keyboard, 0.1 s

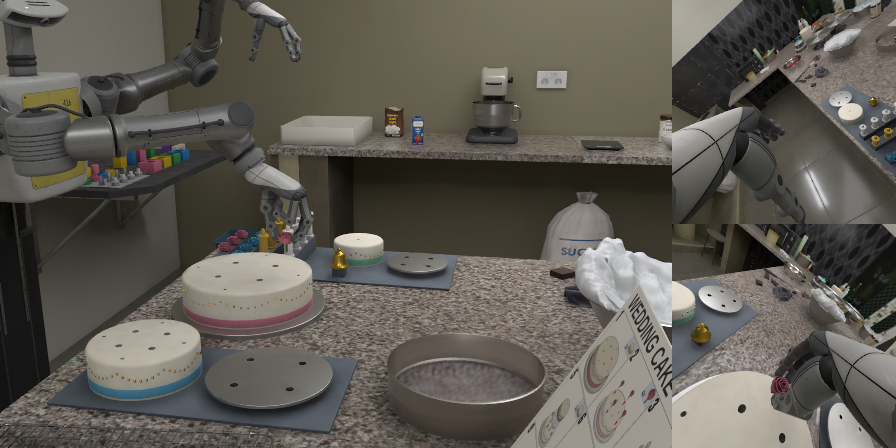R -103 390 1364, -1 100 1, 98 1 -20, 23, tips 15 31 134, 26 69 135, 6 70 135, -11 47 60. L -173 71 2004, 0 100 0, -97 0 23, 104, tips 9 10 133, 25 -112 135, 6 -113 135, -11 -113 131. Base. Camera 547, 0 26 96, 100 1 0

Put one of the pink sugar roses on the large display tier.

R> d5 f7 s7 e1 x15
